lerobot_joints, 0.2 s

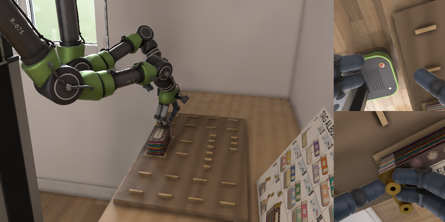R joints -54 23 70 11 -55 163, 413 273 80, -1 0 -100, -37 -93 1, 8, tips 0 -13 128, 12 12 130, -12 14 131. L joints 59 -6 116 40 -99 110, 319 483 131, 0 0 -100, 93 -36 0, 53, tips 0 36 133, 12 -35 134, -12 -35 134. Torso joints 732. Base. Camera 638 -836 583, -19 91 -37, 98 21 1
{"right_j1.pos": -54.3, "right_j2.pos": 23.1, "right_j3.pos": 70.0, "right_j4.pos": 11.2, "right_j5.pos": -54.7, "right_j6.pos": 162.9, "right_grip.pos": 7, "right_thumb_x.pos": 0.0, "right_thumb_y.pos": -12.8, "right_thumb_z.pos": 128.4, "right_index_x.pos": 11.5, "right_index_y.pos": 11.8, "right_index_z.pos": 130.1, "right_middle_x.pos": -11.5, "right_middle_y.pos": 13.6, "right_middle_z.pos": 130.8, "left_j1.pos": 59.1, "left_j2.pos": -6.1, "left_j3.pos": 115.5, "left_j4.pos": 40.0, "left_j5.pos": -98.8, "left_j6.pos": 109.9, "left_grip.pos": 42, "left_thumb_x.pos": 0.0, "left_thumb_y.pos": 35.7, "left_thumb_z.pos": 133.2, "left_index_x.pos": 11.5, "left_index_y.pos": -34.9, "left_index_z.pos": 134.1, "left_middle_x.pos": -11.5, "left_middle_y.pos": -34.9, "left_middle_z.pos": 133.9, "t1.pos": 732.1, "forward.pos": 0.0, "left.pos": 0.0, "turn_left.pos": 0.0}

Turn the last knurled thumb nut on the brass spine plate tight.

{"right_j1.pos": -54.8, "right_j2.pos": 22.9, "right_j3.pos": 70.2, "right_j4.pos": 8.8, "right_j5.pos": -54.1, "right_j6.pos": 165.9, "right_grip.pos": 9, "right_thumb_x.pos": 0.0, "right_thumb_y.pos": -14.2, "right_thumb_z.pos": 128.3, "right_index_x.pos": 11.5, "right_index_y.pos": 13.5, "right_index_z.pos": 129.9, "right_middle_x.pos": -11.5, "right_middle_y.pos": 14.5, "right_middle_z.pos": 130.5, "left_j1.pos": 59.1, "left_j2.pos": -6.0, "left_j3.pos": 115.5, "left_j4.pos": 40.0, "left_j5.pos": -98.8, "left_j6.pos": 109.8, "left_grip.pos": 42, "left_thumb_x.pos": 0.0, "left_thumb_y.pos": 35.7, "left_thumb_z.pos": 133.2, "left_index_x.pos": 11.5, "left_index_y.pos": -35.0, "left_index_z.pos": 134.0, "left_middle_x.pos": -11.5, "left_middle_y.pos": -35.0, "left_middle_z.pos": 133.8, "t1.pos": 732.2, "forward.pos": 0.0, "left.pos": 0.0, "turn_left.pos": 0.0}
